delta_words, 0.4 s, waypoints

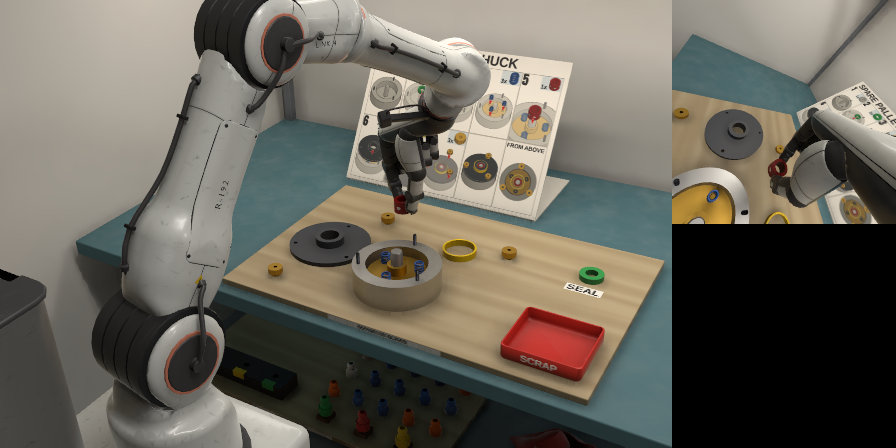R 81 665 1277, 0 100 -2, -39 2 92, 12, tips 21 43 176, 22 89 178, 10 64 88, -14 60 80, -31 59 72. Base. Camera 776, -3 49 87, 100 6 0

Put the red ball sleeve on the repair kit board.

R right 3 down 62 away 21 tipaway 1 ccw 4 close 12t501509498i501491498m500500500r500499500l501499500 B500500500
